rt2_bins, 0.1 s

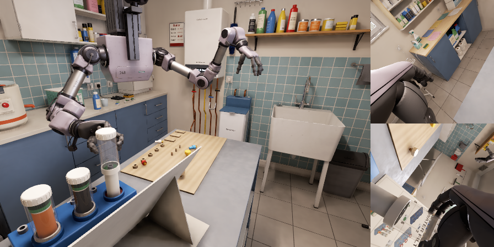R 625 -343 217, 98 -8 -15, 9 100 0, 51, tips 15 14 124, 23 80 125, 5 80 125, -12 43 56, -28 40 51. L 592 425 424, 0 0 -100, -100 0 0, 96, tips 15 12 123, 26 -105 124, 5 -106 125, -16 -106 122, -40 -102 103. Base. Camera 1208 -492 496, -74 59 -33, 62 78 1

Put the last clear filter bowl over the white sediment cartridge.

0 128 128 125 128 128 128 160 128 128 128 128 128 128 128 128 128 128 128 128 128 128 128 128 128 128 128 128 128 0 128 128 128 128 128 128 128 128 128 128 128 128 128 128 128 128 128 128
